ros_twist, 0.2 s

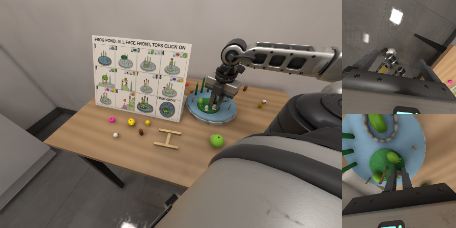R 276 -435 63, 0 -1 -100, -99 -14 0, 15. L 380 310 133, 0 0 -100, 70 -71 0, 110. Base. Head -40 47. Camera 102 -51 405, 53 -44 -73, -64 -77 0

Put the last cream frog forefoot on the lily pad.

right_twist: {linear: {x: 0.001, y: 0.002, z: -0.024}, angular: {x: 0.00, y: 0.00, z: 0.00}}
right_gripper: {position: 0.007}
left_twist: {linear: {x: 0.000, y: 0.000, z: 0.000}, angular: {x: 0.00, y: 0.00, z: 0.00}}
left_gripper: {position: 0.110}
cmd_vel: {linear: {x: 0.000, y: 0.000}, angular: {z: 0.00}}
head: {pan: 0.00, tilt: 0.00}
